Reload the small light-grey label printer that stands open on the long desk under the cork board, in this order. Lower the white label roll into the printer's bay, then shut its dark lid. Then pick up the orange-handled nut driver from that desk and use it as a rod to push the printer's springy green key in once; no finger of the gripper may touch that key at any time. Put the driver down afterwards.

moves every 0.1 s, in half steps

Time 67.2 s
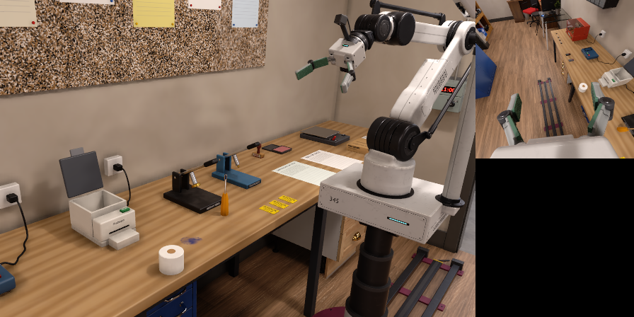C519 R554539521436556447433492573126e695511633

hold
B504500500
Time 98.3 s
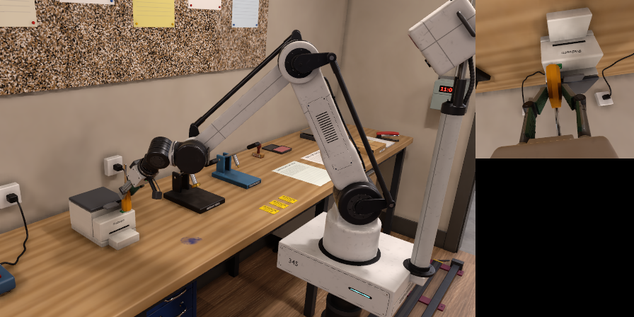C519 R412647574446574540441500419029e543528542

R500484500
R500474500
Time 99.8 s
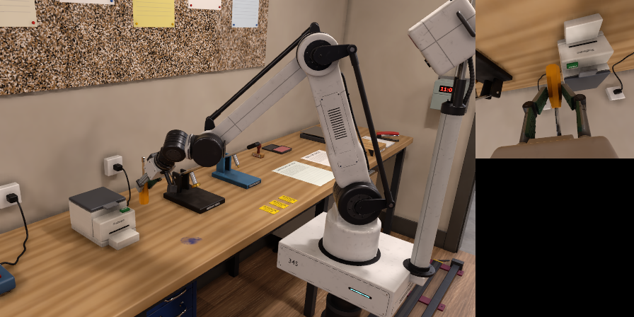C519 R429642578451574545432500427029e557522541

R625534573501534499500
R627534575501534499500
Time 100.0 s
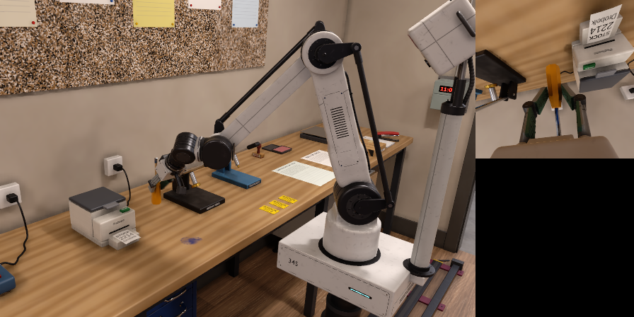C519 R438645583455574549426500433029e559521542

R625534576501534499500
R625534576501534499500
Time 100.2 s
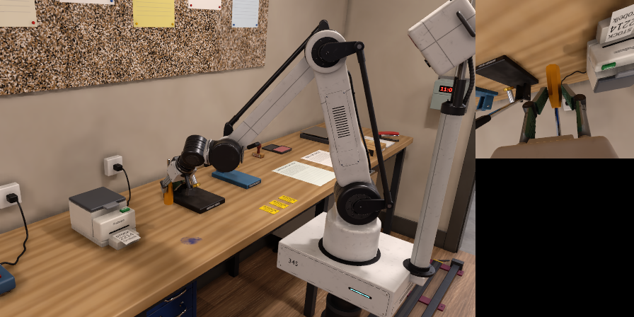C519 R448647589459574553420500440029e562521543

R627536575500534500500
R625536573500534500500
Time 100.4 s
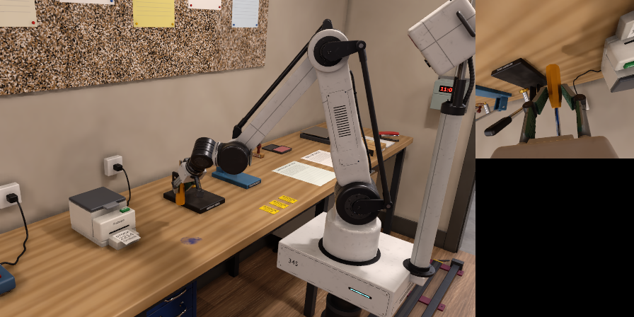C519 R458650595464574557415500447029e564520544

R627534575499536499500
R625534573500536497500
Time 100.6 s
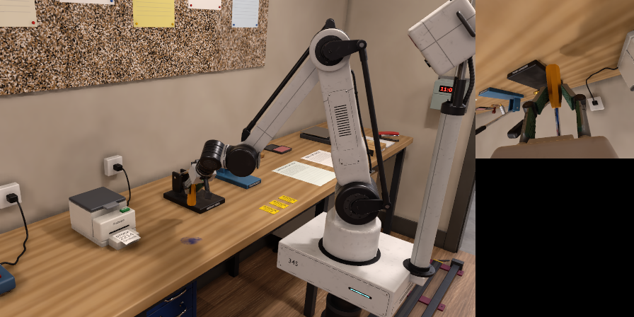C519 R467653600469574559411499454029e565520545

R625534573500536497500
R624536572501534499500
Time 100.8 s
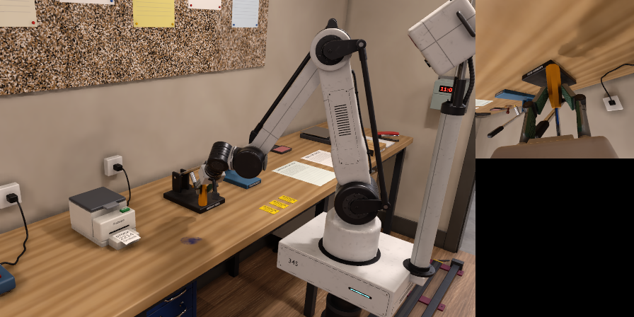C519 R475655604474575561408500461029e566519546

R617538568501534499500
R596544558500528500500
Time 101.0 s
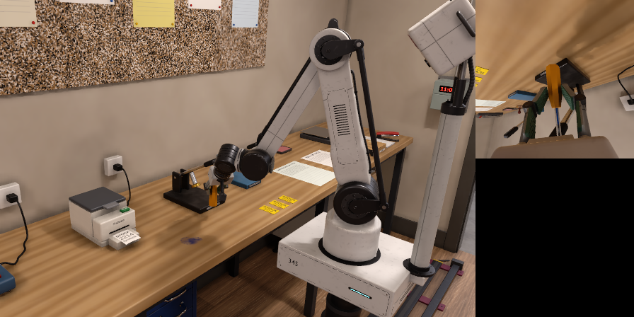C519 R486658611481574564404500471029e566520548

R571550543500520500500
R544554526
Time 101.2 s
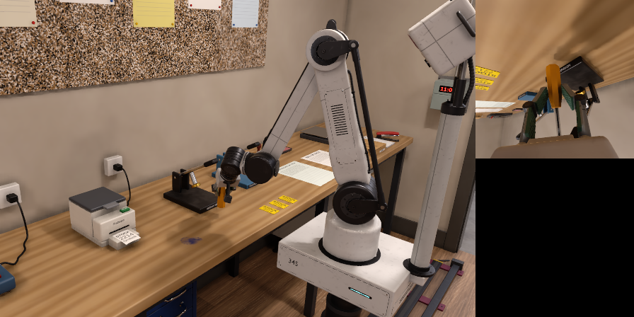C519 R492661614484574565403500476029e564521551

R523550513
R509544505
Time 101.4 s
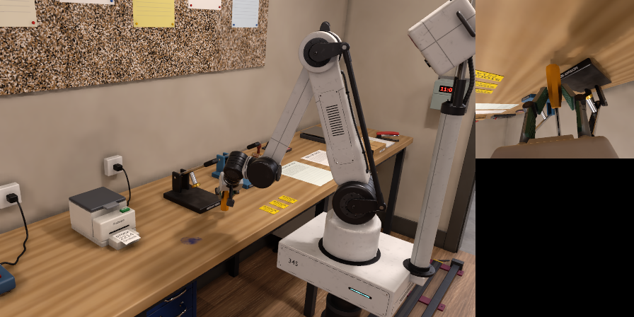C519 R496666616486574566402499479029e559522553

R501536501500502497540
R500524500499502499540
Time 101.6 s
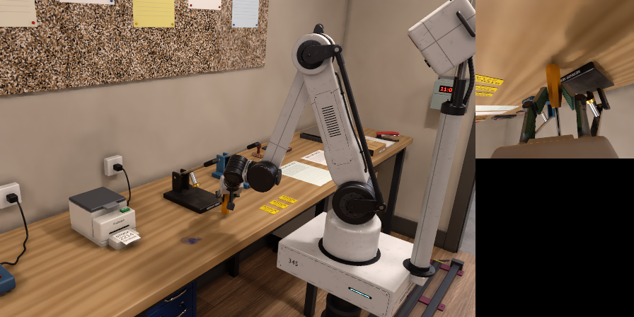C519 R496669617486574566402500479033e555524555

R500512500499500499537
hold
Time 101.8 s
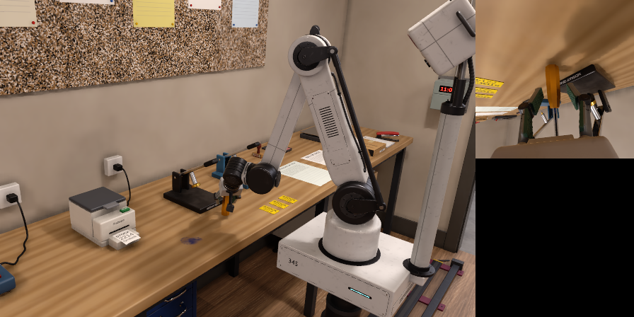C519 R496670617487574565402500480057e553525555

hold
R500502500
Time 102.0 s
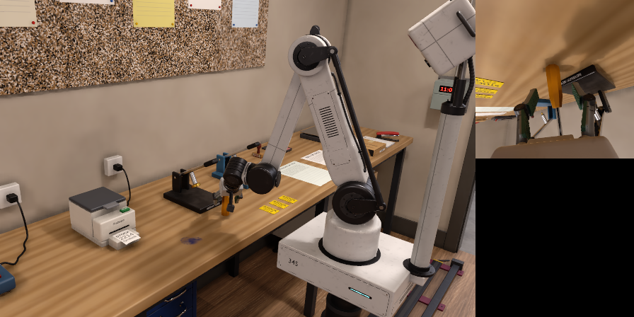C519 R496671617486575565402500479070e554525556

hold
hold
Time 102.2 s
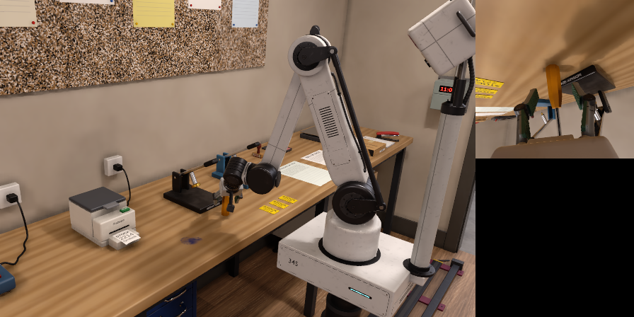C519 R496671617486575565402500479070e553525556

hold
hold
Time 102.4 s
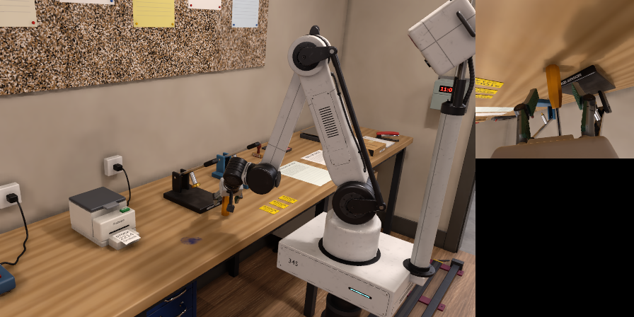C519 R496671617486575565402500479070e553525556

R505490480
R509478457
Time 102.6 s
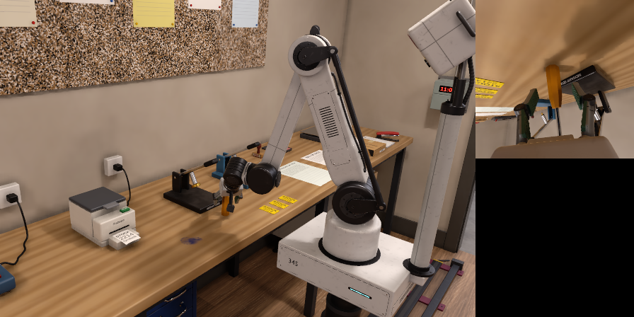C519 R496670616487575565402500480070e554525555

R516462426
R521450403
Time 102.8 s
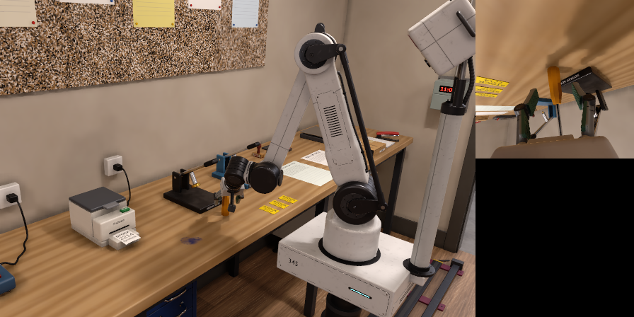C519 R497667610487575565402500480070e557523552

R526448386
R528450377
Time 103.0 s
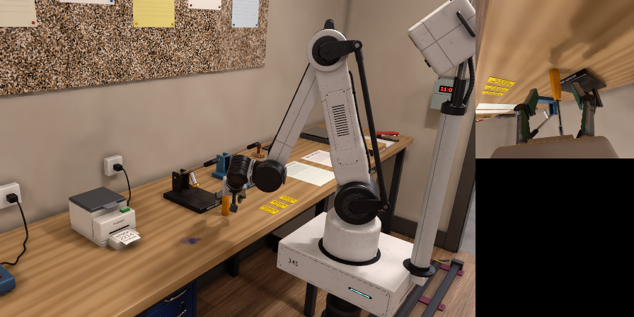C519 R499663601487575565402500480070e564520547

R527458384
R522466398
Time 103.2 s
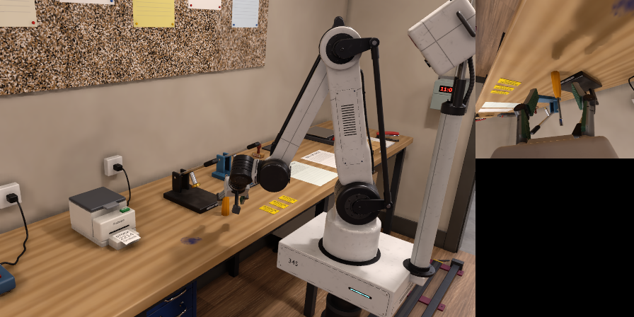C519 R501660592487575565402500480070e571518542

R517476421
R513484444
